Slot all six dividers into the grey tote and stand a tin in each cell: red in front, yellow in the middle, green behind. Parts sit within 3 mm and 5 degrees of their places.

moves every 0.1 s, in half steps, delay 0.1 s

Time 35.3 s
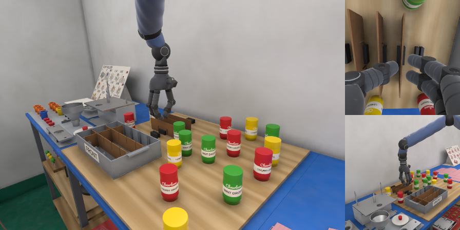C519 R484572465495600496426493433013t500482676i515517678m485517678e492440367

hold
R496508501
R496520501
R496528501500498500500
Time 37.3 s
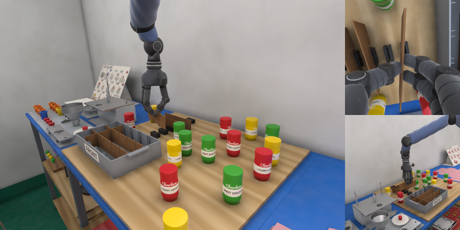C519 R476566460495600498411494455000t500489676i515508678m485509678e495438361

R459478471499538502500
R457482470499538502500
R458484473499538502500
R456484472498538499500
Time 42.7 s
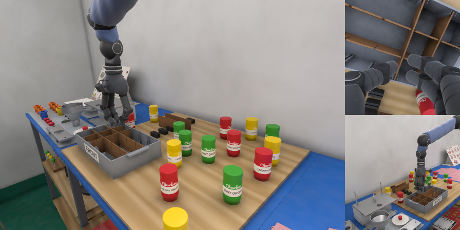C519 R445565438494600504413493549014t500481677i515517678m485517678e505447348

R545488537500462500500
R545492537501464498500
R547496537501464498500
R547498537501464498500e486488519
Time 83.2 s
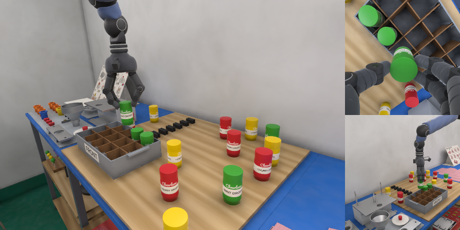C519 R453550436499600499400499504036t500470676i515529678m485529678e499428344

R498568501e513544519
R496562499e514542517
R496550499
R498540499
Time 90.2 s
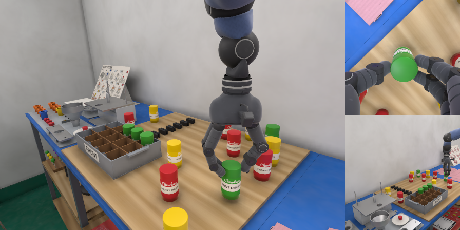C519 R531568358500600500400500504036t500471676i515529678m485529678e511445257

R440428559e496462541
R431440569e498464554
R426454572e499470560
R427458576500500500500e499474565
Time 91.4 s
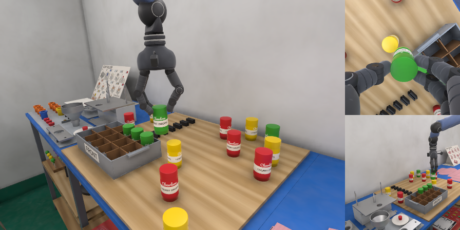C519 R486545404501600499400501504036t500471676i515529678m485529678e507425301

R420488578e487496586
R420492578e482498589
R420494578e479500590
R422496579e476502589
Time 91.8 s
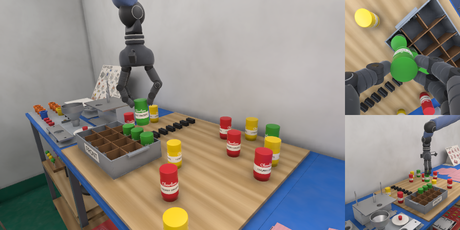C519 R468543422500600499400500504036t500471676i515529678m485529678e503422322

R420498578e473504590
R421502576e469508589
R426506572e471510583
R438510561e474514572
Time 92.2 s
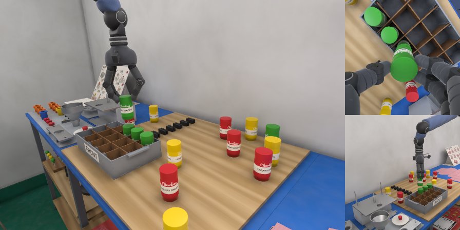C519 R452544439500600499400500504036t500471676i515529678m485529678e496422342

R453512544
R468514530
R483510514
R493504504
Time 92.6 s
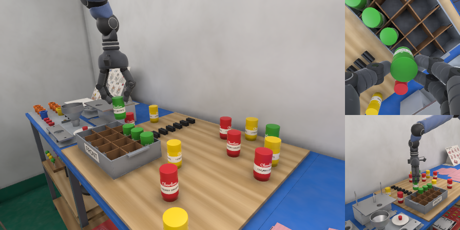C519 R443547447500600500400500504036t500471676i515529678m485529678e491425355

R496498501
hold
hold
R498508501
R498526501499500502500
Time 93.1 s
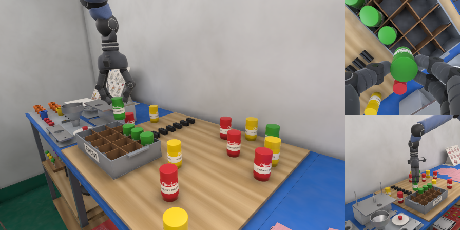C519 R443547448500600500400500504036t500471676i515529678m485529678e491425356

R500546500
R500562500e511540518
R498566499e508540521
R496560501500500500500
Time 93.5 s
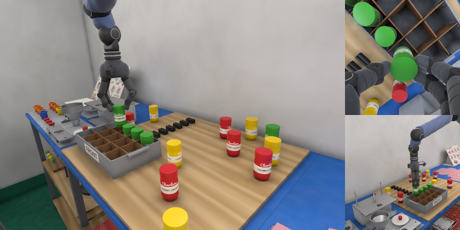C519 R443557448499600499400499504036t500471676i515529678m485529678e493432359

R496550499
R498542499
R498530499
R498522501
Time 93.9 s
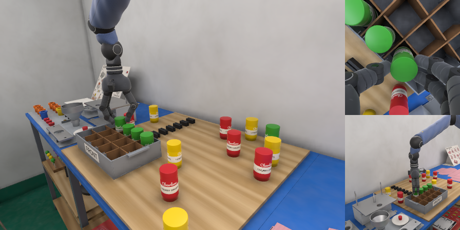C519 R443569448499600499400499504036t500471676i515529678m485529678e495439362

R498510501
hold
hold
R498500501t500510497i500491498m500492498
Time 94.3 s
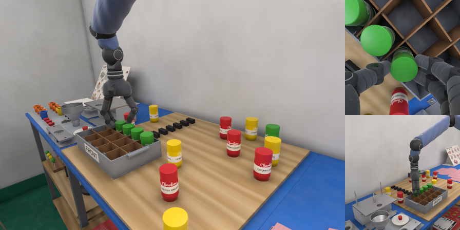C519 R443572448499600499400499504036t500471676i515529678m485529678e495442363

Rt500503499i500497499m500498499
R496500501t500499500i500501500m500501500
Rt500498500i500502500m500502500
Rt500497500i500504500m500504500
Rt500496500i500505500m500505500
Rt500492500i500507500m500506500
R498498499t500494500i500505500
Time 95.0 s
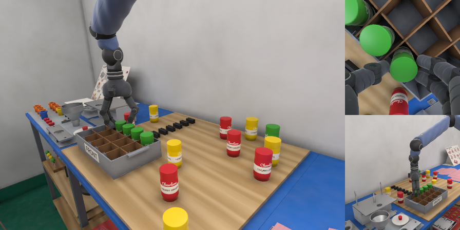C519 R443573448499600499400499504044t500467677i515533678m485533678e495442363

Rm500503500
R498494501
R498476501
R502456501e493472488
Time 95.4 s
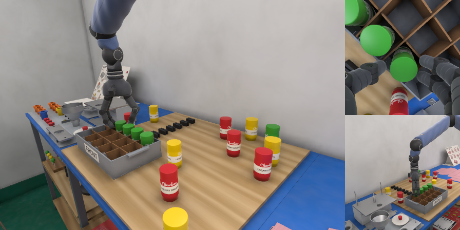C519 R443572448499600499400499504054t500461677i515538678m485537678e495442363

R522442496e498462472
R547440491
R575458485
R595478483
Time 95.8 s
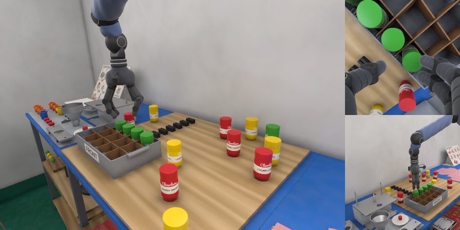C519 R450560446499600500400499504054t500461677i515538678m485537678e495434357

R602492480
R601494482e520496454
R599494482
R599492482
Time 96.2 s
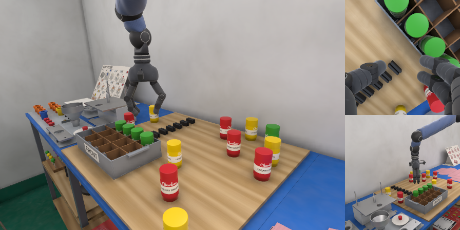C519 R473559442498600500400498504054t500461677i515538678m485537678e501433345

R602494479
R602496480
R602498480e512506472
R599498482501500496500e509502478
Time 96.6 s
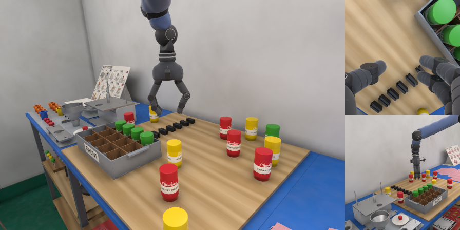C519 R496558438498600499400498504054t500461677i515538678m485537678e505434336

R601498482e510508480
R602498480e508510486
R600500480e507510490
R602500480
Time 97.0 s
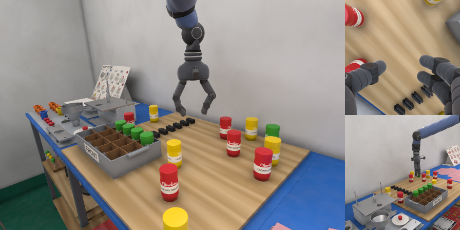C519 R519559434499600500400499504054t500461677i515538678m485537678e506434331

R602502480
R602502480
R599502482
R599504482
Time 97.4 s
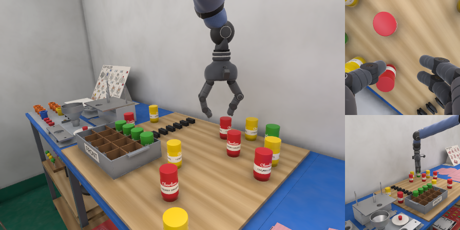C519 R542560429499600500400499504054t500461677i515538678m485537678e508437329

R599506482
R601506482e511546518
R599508482
R596510481
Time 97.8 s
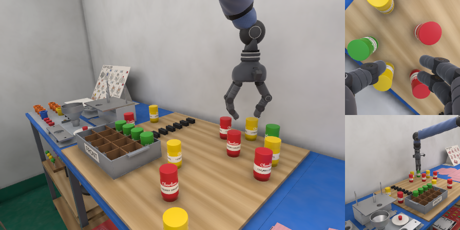C519 R565561425498600500400498504054t500461677i515538678m485537678e510443332

R586510486
R568512489501500496500
R547514491
R527514493
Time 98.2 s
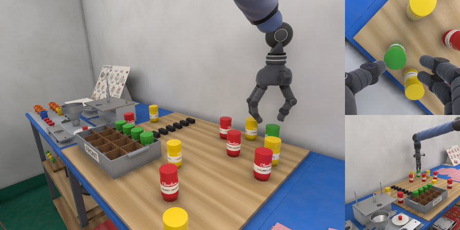C519 R583565422499600500400499504054t500461677i515538678m485537678e510451339

R511506499
hold
hold
hold
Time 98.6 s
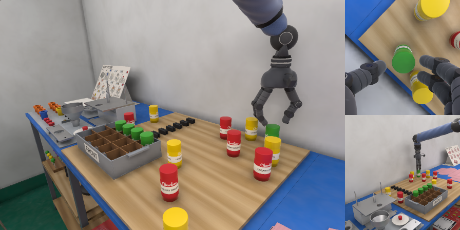C519 R585566421500600500400500504054t500461677i515538678m485537678e510454341

hold
R496502501
R496508501
R496510499
R496508499
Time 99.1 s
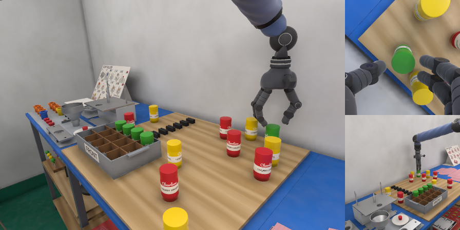C519 R585568421500600500400500504054t500461677i515538678m485537678e511454341

R496506499
R496506501e504528507
R496506501e505534510
R498508499
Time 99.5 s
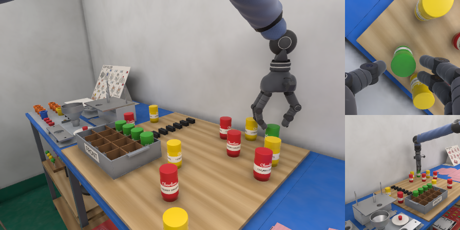C519 R585570421500600500400500504054t500461677i515538678m485537678e511456340

R498508499t500503500i500496500m500497500
R496506501t500505500i500494500m500495500
R496506501t500505500m500495500
R496506499t500505500i500494500m500495500
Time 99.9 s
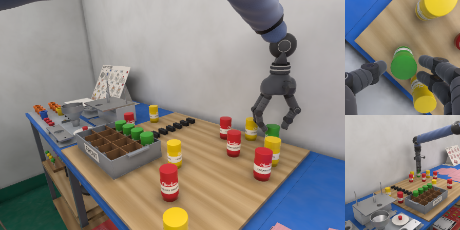C519 R585572421500600500400500504050t500463677i515535678m485535678e512459340

R496504499t500505500i500494500m500495500
R496502499t500505500i500494500m500495500
Rt500501500i500498500m500495500
Rt500501500i500498499m500499500
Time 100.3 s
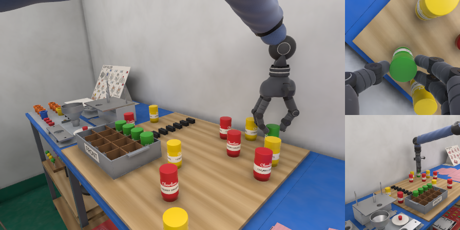C519 R585574421500600500400500504039t500468677i515529679m485529678e512460340

Rt500506498i500495498m500497499
R496496501t500512497i500491498m500493498
R482486505t500515495i500488497m500490497
R462474509
R433466515t500514496m500489497
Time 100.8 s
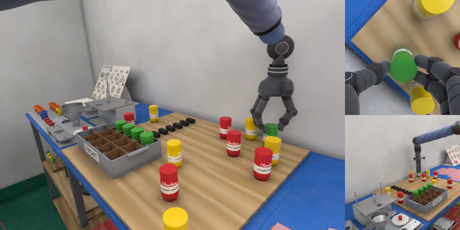C519 R583573422500600500400500504036t500470676i515528678m485529678e512459339

R408466521
R396466525
R394470527
R394472527
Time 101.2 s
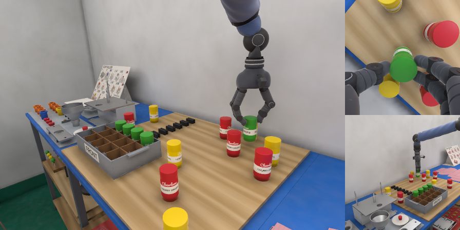C519 R564566427501600501400501504036t500470676i515528678m485528678e513451332

R394474527e494480500
R392476526e492480506
R392474526
R392476526
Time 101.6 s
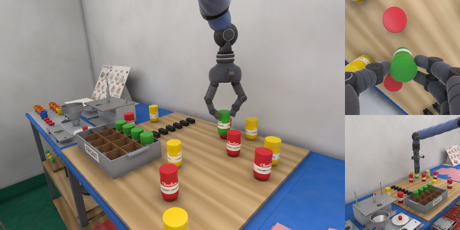C519 R541561432501600501400501504036t500470676i515528678m485528678e511445329

R394478527
R394478527e489486522
R393476529e476462530
R391476528e473460534
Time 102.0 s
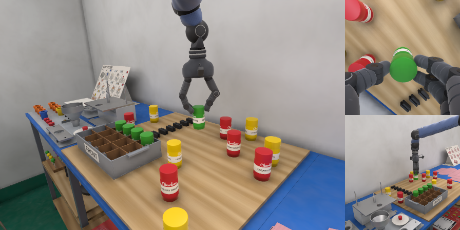C519 R518556438501600501400501504036t500470676i515528678m485528678e509441331

R389478527e478476531
R394480527e484490531
R394482525e485496535
R394482527e482494539
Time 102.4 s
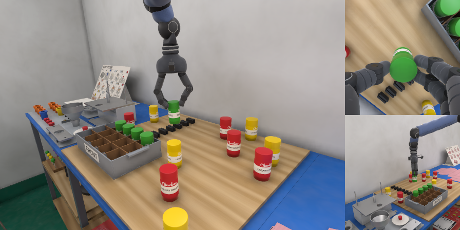C519 R495552443501600500400501504036t500470676i515528678m485528678e504434338

R393482529
R391480528
R392482526
R392484526
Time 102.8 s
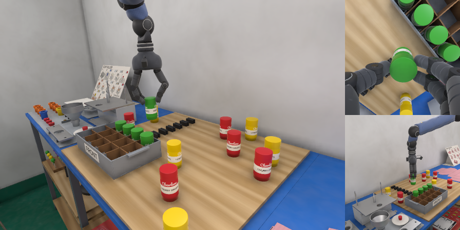C519 R472549449501600501400501504036t500470676i515528678m485528678e499432346

R394486527e470494552
R392488526e465492554
R394490527e457480554
R405494524e450468550
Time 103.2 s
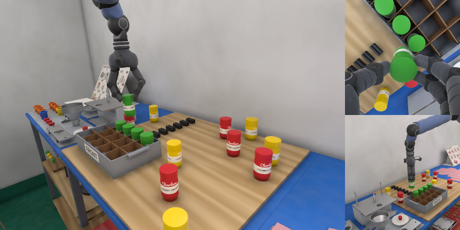C519 R449546455500600500400500504036t500470676i515528678m485528678e492429357

R416496521e458476542
R440502513
R464508508
R482506505
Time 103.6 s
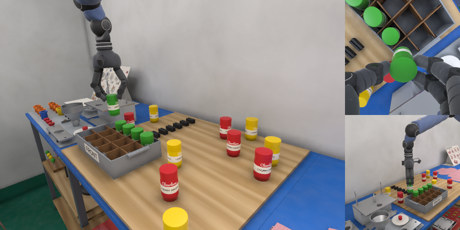C519 R434546458501600500400501504036t500470676i515528678m485528678e483424367

hold
hold
hold
R499514498
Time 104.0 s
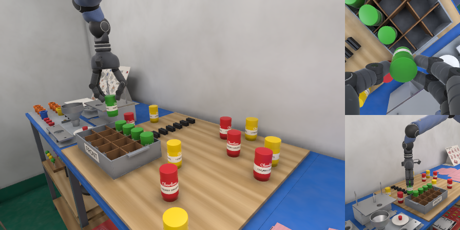C519 R432548459500600500400500504036t500470676i515528678m485528678e483425368

R501534498499500502500
R500554500
R498564501e509542519
R496566501e506542521
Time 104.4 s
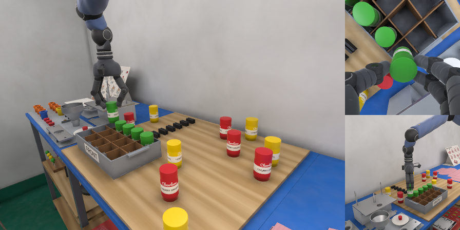C519 R432555459499600500400499504036t500470676i515528678m485528678e485430370

R498558499e507540519
R498548499e508536515
R498538499e507528511
R496528499
